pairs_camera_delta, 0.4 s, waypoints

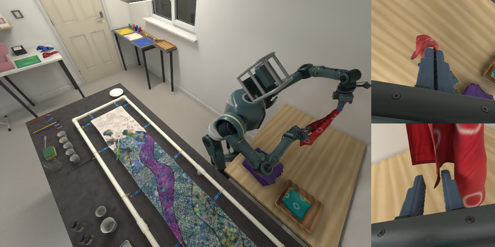R 867 57 1088, 86 -13 50, 44 69 -58, 24. L 917 -91 894, 35 72 59, -39 69 -61, 2. Base. Camera 1830, 3 -64 -76

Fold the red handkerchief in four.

R: position x=+11 y=-1 z=+6 | L: position x=+0 y=+0 z=+0 grip=+1
